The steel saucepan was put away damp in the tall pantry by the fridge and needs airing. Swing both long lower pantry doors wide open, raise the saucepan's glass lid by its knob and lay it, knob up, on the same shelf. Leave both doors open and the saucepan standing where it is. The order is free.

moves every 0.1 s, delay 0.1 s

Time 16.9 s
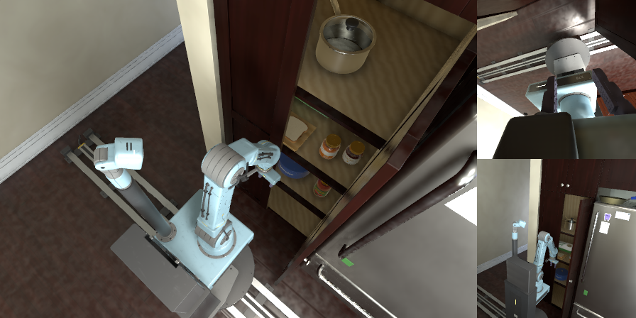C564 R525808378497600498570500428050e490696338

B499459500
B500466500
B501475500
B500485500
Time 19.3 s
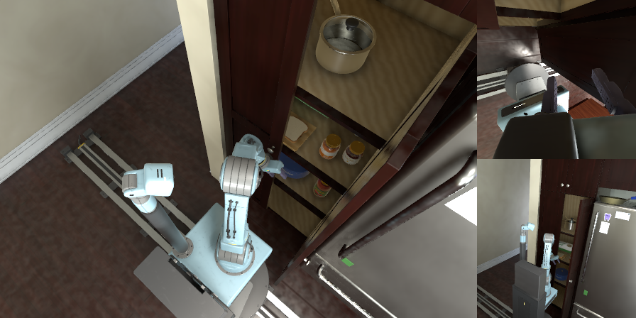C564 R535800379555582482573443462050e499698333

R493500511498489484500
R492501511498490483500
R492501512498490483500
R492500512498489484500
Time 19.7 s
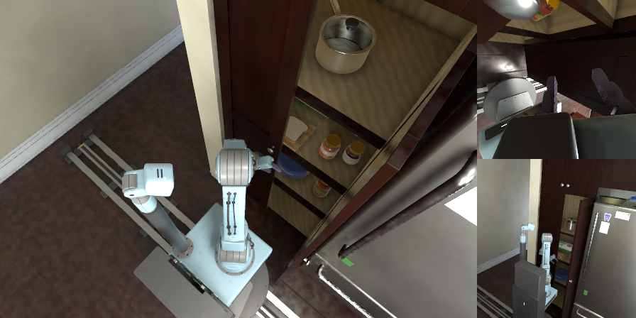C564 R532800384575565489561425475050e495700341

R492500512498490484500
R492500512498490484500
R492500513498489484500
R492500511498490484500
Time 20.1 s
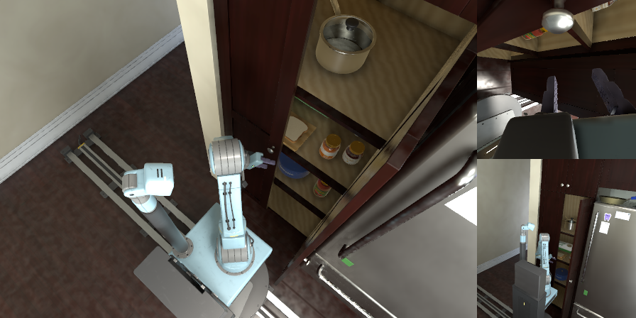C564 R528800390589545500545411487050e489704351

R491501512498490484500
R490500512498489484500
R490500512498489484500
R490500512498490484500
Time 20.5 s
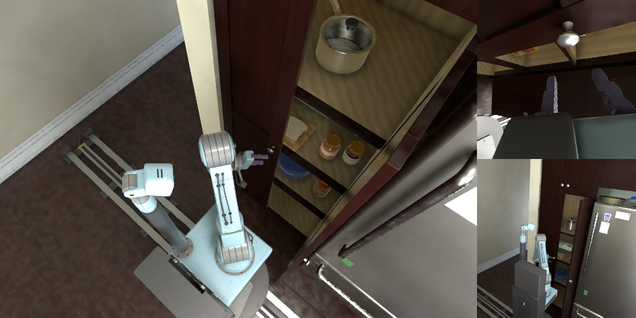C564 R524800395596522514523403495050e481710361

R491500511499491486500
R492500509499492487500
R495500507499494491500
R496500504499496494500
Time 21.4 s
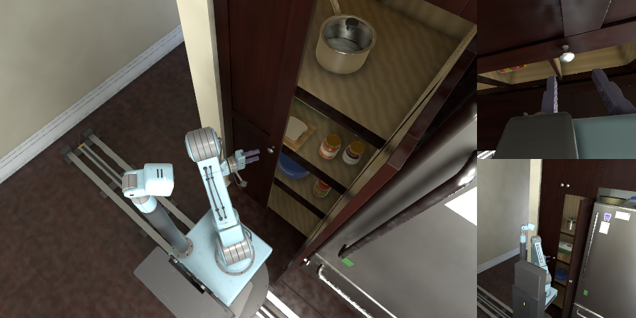C564 R520800400596500529500400500050e470720370

hold
R500501500
R500501501
hold
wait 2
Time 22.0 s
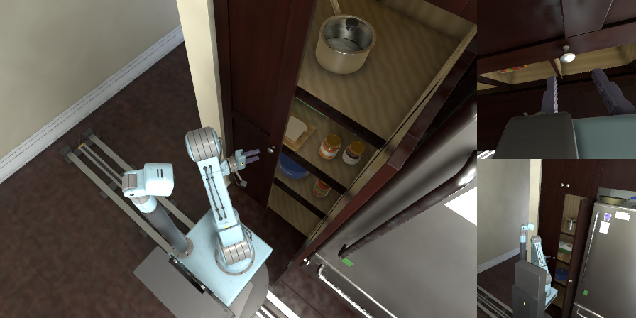C564 R520800400596500529500400500050e470720370

R503500501
R508500503
R516500506
R522500508
R525501509
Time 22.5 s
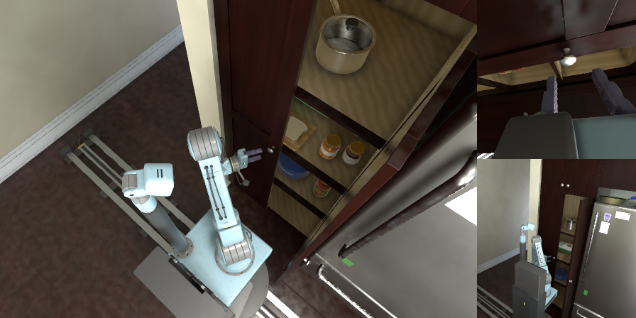C564 R524800402596500529500400500050e472720371

R523500509
R518500507
R511500504501500500486
R506498503
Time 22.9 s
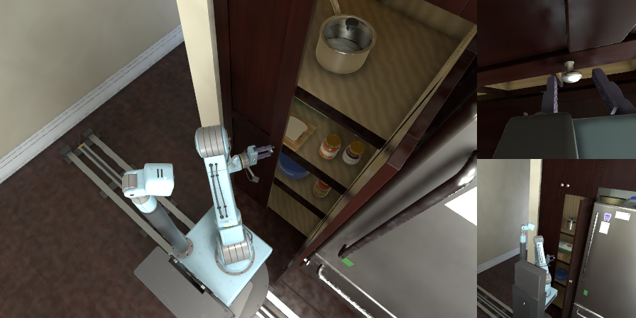C564 R533800405596500529500400500050e477721374

R503496501500500500500
R501496500
hold
hold
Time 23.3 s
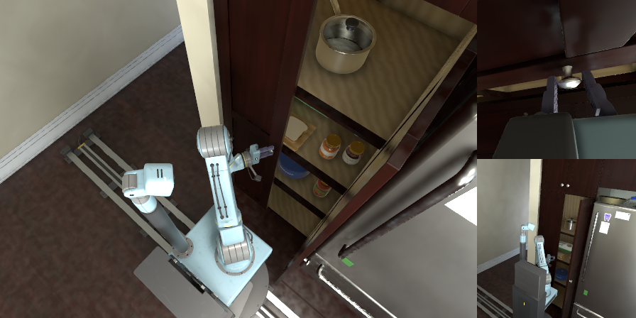C564 R535799406596500529500400500036e478720373

R500500500500500500464
hold
hold
hold
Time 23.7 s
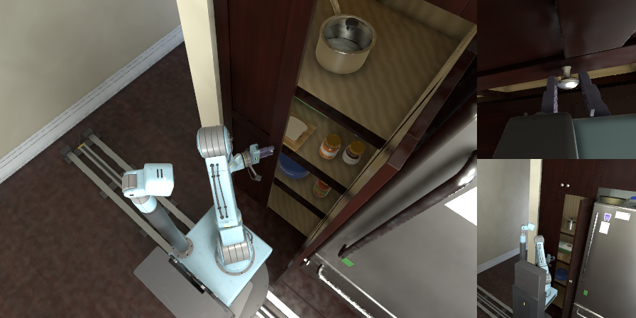C564 R535799406596500529500400500030e478720373

hold
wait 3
R497502497500501500500
R492502492500502500500
R486502487500503500500
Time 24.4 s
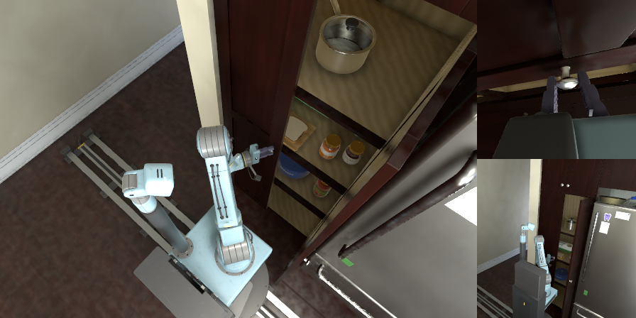C564 R535799405596499528500400500030e478720373

R481502483500504501500
R475502479500506501500
R470502477500506501500
R465502477500505500500
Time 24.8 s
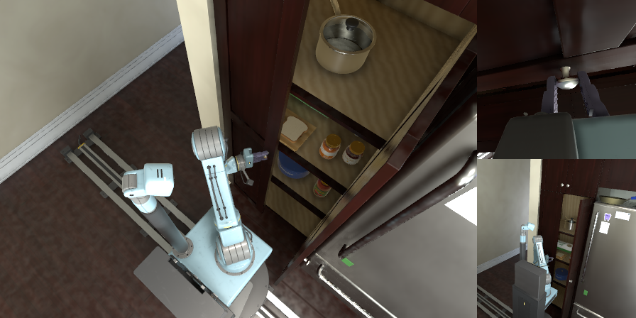C564 R527799399598500521500400500030e474719371

R461502478500503500500
R457502480
R455502482500498501500
R452502486500494501500
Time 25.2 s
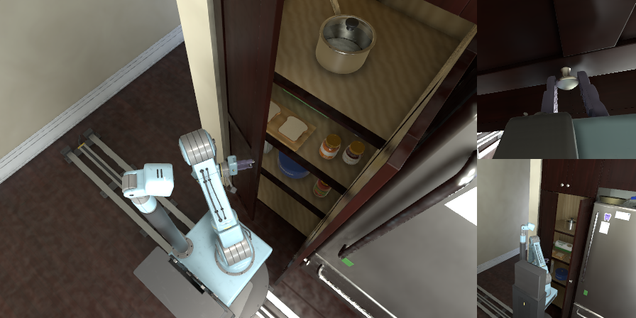C564 R510799389599499516499400500030e464719367

R451502489500491500500
R450502493500490500500
R450502497500490501500
R451502501501490501500
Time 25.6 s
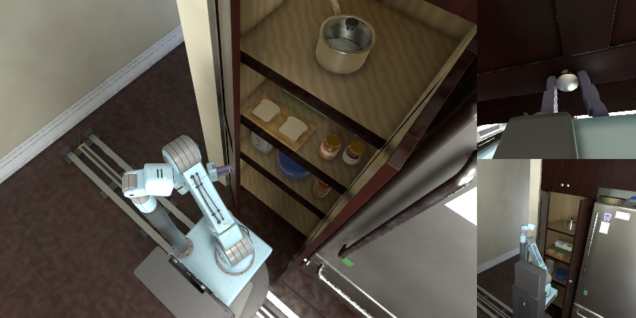C564 R489799385596500527500400500030e453719360

R449502504501490500500
R449502508500489500500
R449502512500489501500
R451502516500490500500
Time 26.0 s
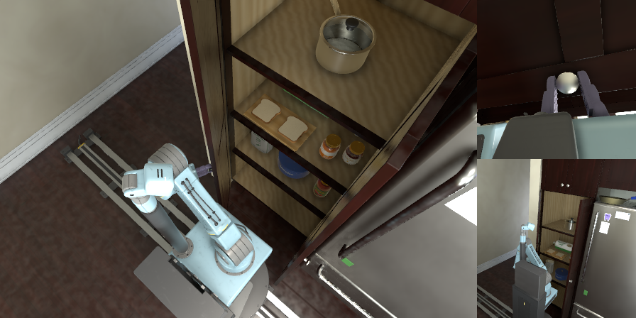C564 R468799387591500540500400500030e442721354

R452502518500490500500
R456502521500490501500
R459502522500490500500
R465502521500491500500
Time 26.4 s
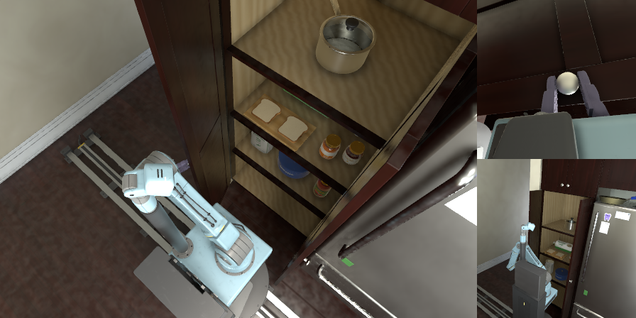C564 R448799395585500553500400500030e434725350

R471502519500492501500
R477502517501494500500
R480502515500495500500
R486502511500496501500
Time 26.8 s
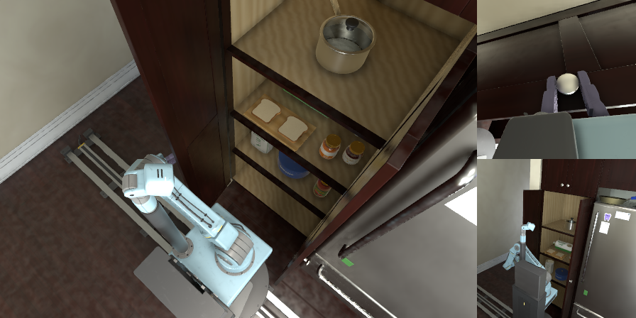C564 R436799404579499561499400500030e430728349

R491502506500497501500
R495502503
R497502501500499500500
hold
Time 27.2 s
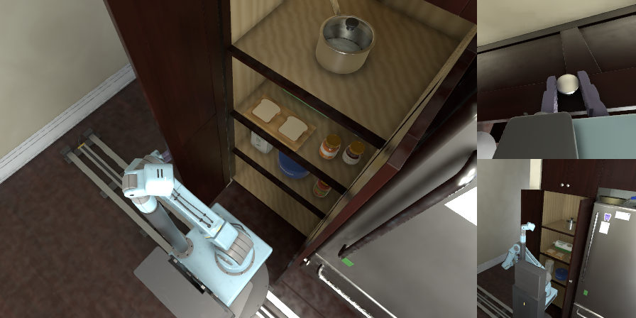C564 R432799407577500564500400500030e429730349

hold
R498502499500499500520
R498503499
R499503500
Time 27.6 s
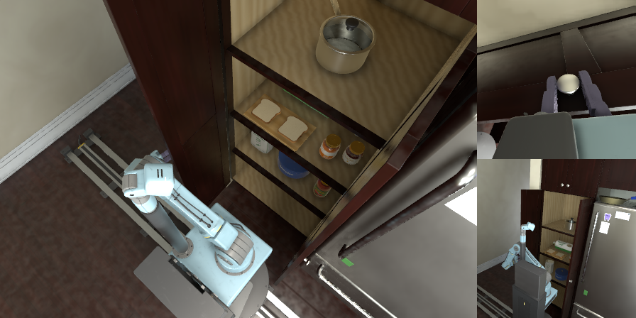C564 R431799407576500565500400500036e428730349

R499503500
R496502496
R491501492
R484500485
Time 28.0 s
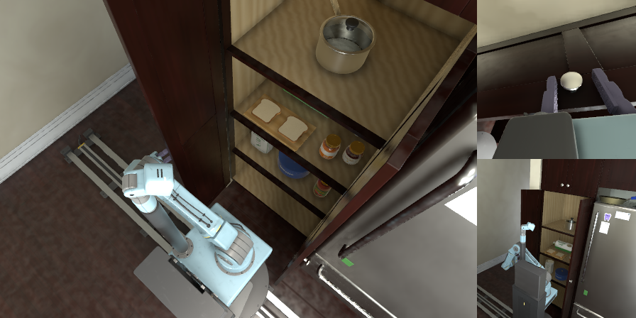C564 R430800406576500565500400500050e427731349

R480499481e491503491
R486499486e497502498
R496500496e503502507
Re505502510
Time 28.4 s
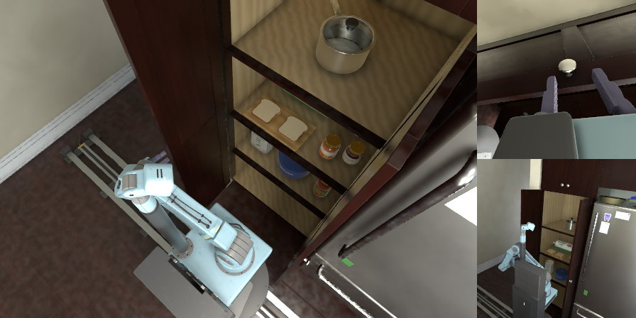C564 R424800400576500565500400500050e425731346

R498497493499500499522
R495492480497500498500
R500484471495500496500
R512477469493500494500e514476482
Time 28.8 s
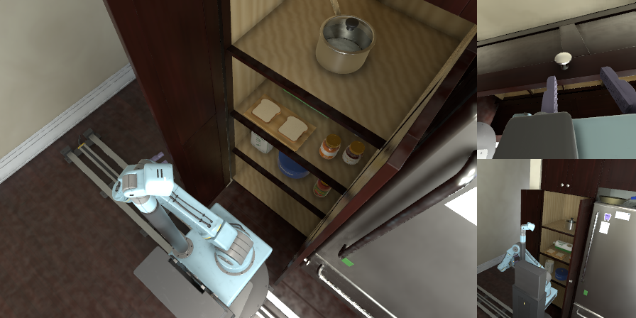C564 R422798394576500565498400503067e426730346

R525472472492500492500e525471486
R533468475490500491500e532467484
R538466479489500491500
R540465485488500491500
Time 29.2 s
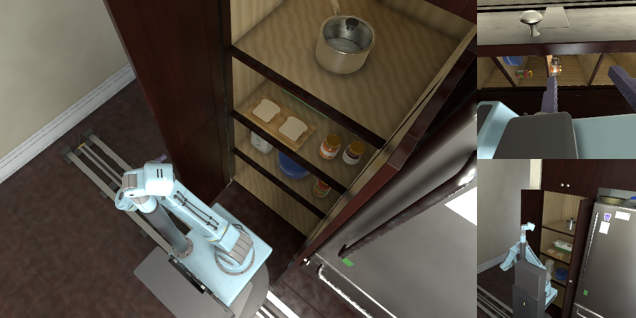C564 R434785382575500566486402517072e436718338

R542466492488500490500e547469482
R543465497487500490500
R543465502487500491500
R543465506487500491500
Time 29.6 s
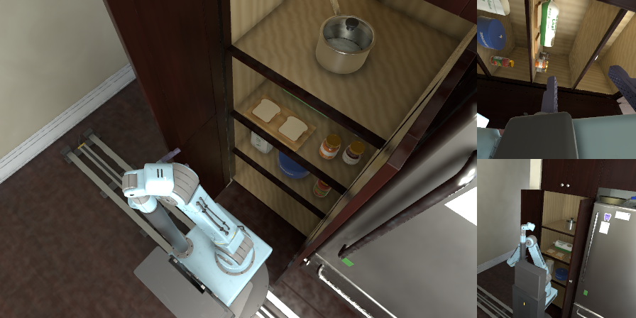C564 R452770379575503566473410535072e456704330

R543467509487500491500
R544466510487500491500
R544466511487500491500
R542467512488500491500
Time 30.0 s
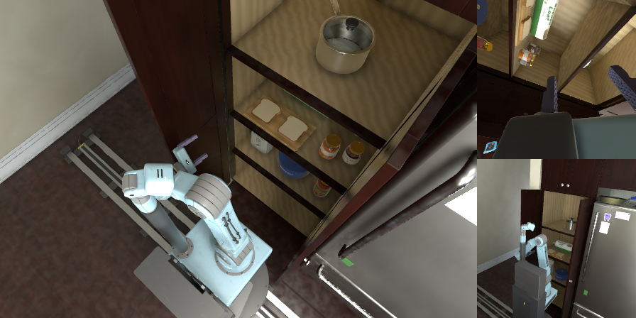C564 R471755383576506565462424552072e478696318

R542467513488500491500
R542467513487500491500
R542467513487499491500
R542467514487499492500
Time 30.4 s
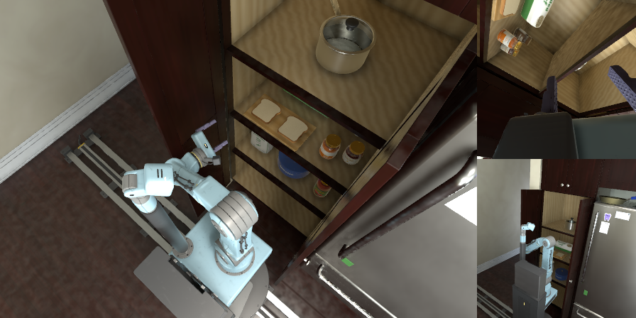C564 R490740388577509563453441566072e495694305

R543467514487500492500
R543466514487500491500
R543466513488499491500
R543466512488499492500
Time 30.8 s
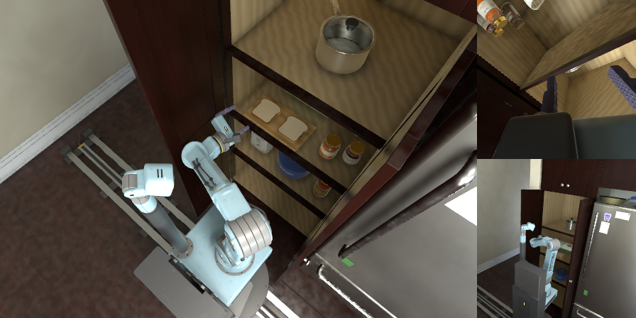C564 R509726394578512561446462575072e504695294

R541468511488499492500
R536471510489499493500
R528477508492499494500
R518485505495499496500e505500499
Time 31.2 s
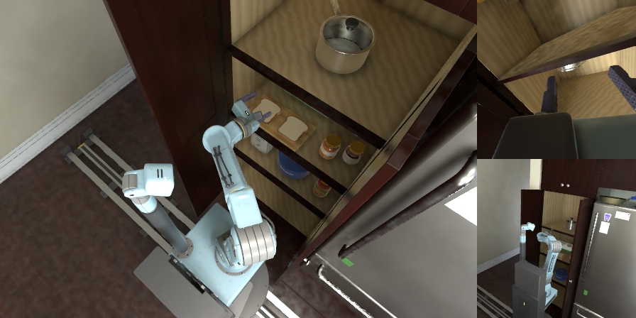C564 R526713398579514560443481580072e507696289

R510491502497499498500
R504496501
hold
hold
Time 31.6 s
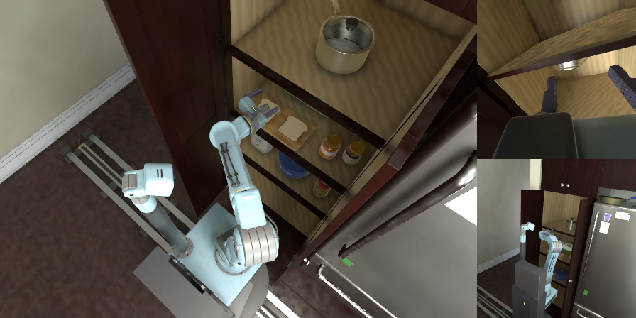C564 R530710399579514560441486580072e508697288

hold
R500497500
R500493500e499493501
R500487500e499485501
R500482500e500480501
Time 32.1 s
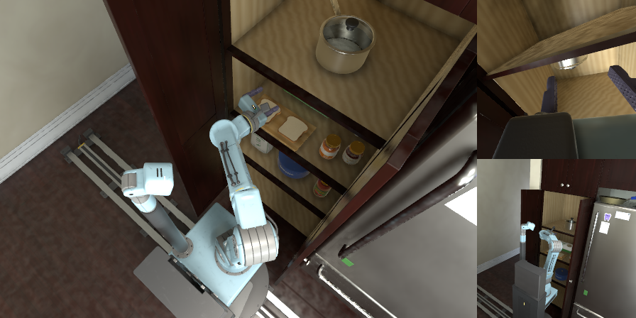C564 R530707399579514560441486580072e508696288

R500478500e500479501
R500474500e500479500
R500475500e500479500
R500478500e500479500
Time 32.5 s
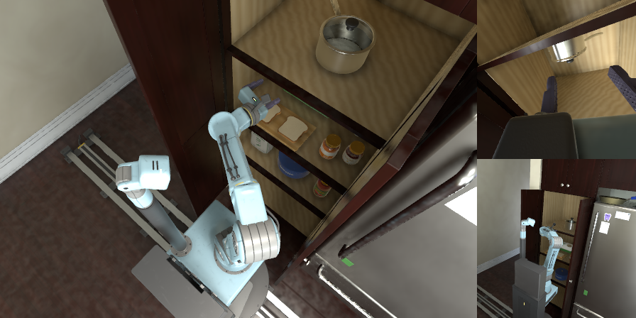C564 R530697399579514560441486580072e508687288

R500480500e500479501
R500480500e500479501
R500479500e499479500
R500478500e499479500
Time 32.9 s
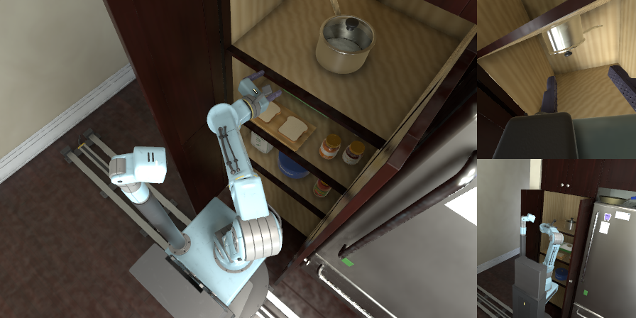C564 R530688399579514560441486580072e508678288

R500480500e500480501
R500480500e500480501
R500481500e500480501
R500480500e500479500
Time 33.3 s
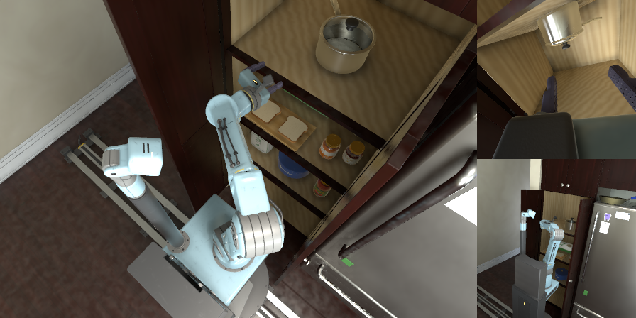C564 R530679399579514560441486580072e508669288

R500480500e500479500
R500478500e500479500
R500480500e500480500
R500481500e500480500
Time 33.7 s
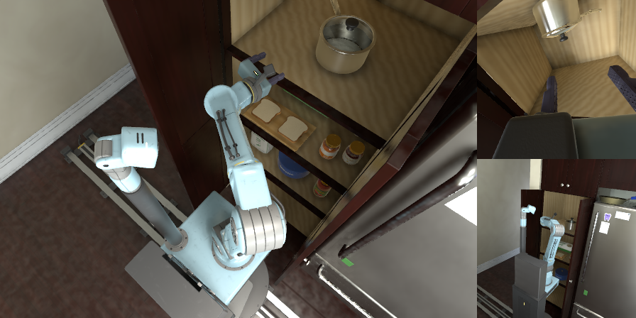C564 R530670399579514560441486580072e508660288

R500480500e500480500
R500480500e500480500
R500481500e500480500
R500484500e500479501
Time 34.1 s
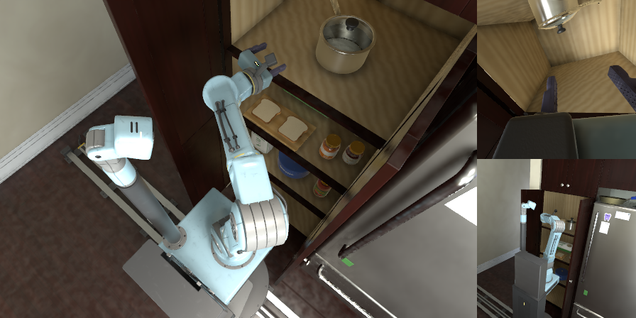C564 R530661399579514560441486580072e508651288

R500490500e500484501
R500495500e500492501
hold
hold
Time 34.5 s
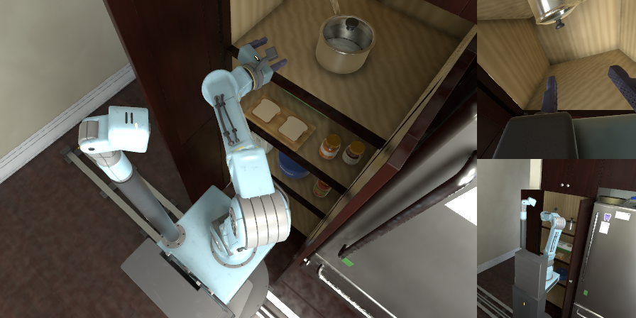C564 R530658399579514560441486580072e508644289

hold
R504500503499501501500
R510501507498501502500
R518502514496501503500
R526503520495502504500
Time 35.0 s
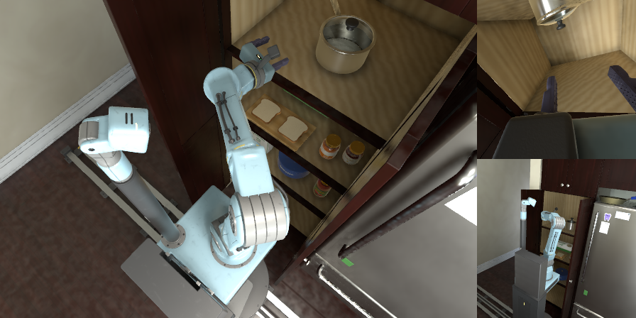C564 R532658400579516559442486580072e507644290

R533504526493502506500
R538505529492502507500
R540505530492503508500
R540505530492503508500
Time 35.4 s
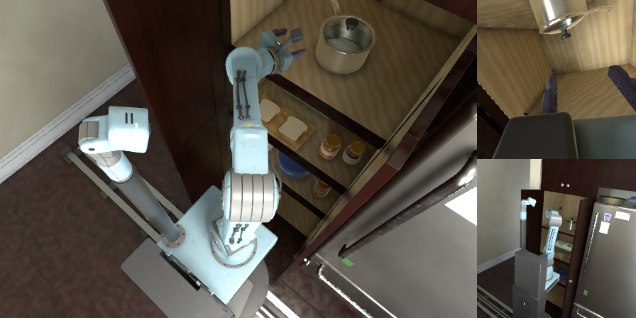C564 R546660410579528555446490583072e502642301

R536504529492502507500
R533503525493501506500
R532503524494502506500
R534503525493502506500
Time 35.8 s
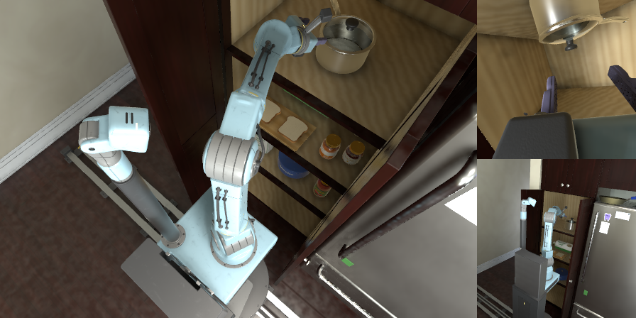C564 R561662422577543547450494586072e494643321

R535504527493502506500e501515556
R532504524494502506500e509517551
R527503521495501505500
R520502515496501504500
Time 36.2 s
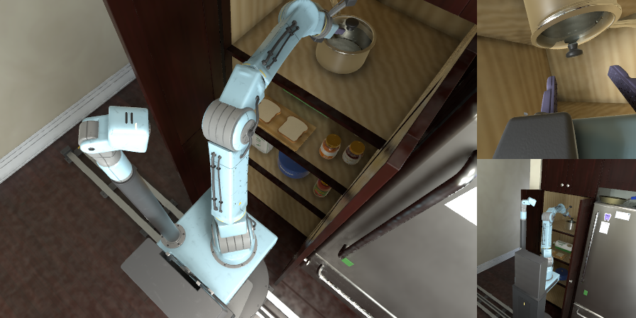C564 R576663433574554540454498589072e494649345

R512501508498501503500
R504500504499500501500
R501500501
hold
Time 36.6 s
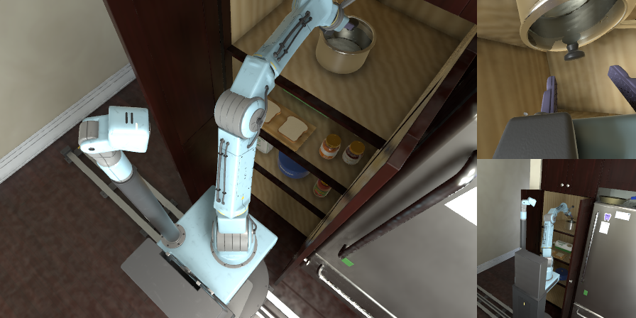C564 R582664438572559537455500589072e500653353

hold
R504503503500500500493
R509508506500500500488
R515513511
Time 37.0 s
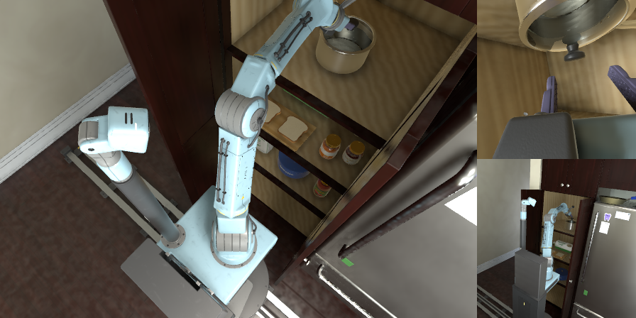C564 R583665438572559537455500589069e500654354

R519517514
R520518515
R519516513
R514512509
